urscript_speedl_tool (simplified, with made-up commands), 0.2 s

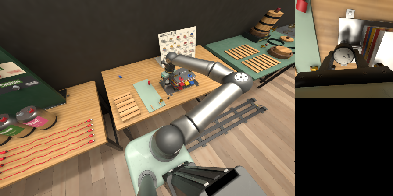R 160 604 557, 2 100 -3, 83 0 56, 51. Base. Camera 677, 0 83 56, 100 0 0

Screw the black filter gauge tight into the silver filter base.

speedl(in_tool([0.000, 0.000, 0.000, 0.00, 0.00, 0.02]), a=5)
rq_move(158)
set_base([0.000, 0.000, 0.00])
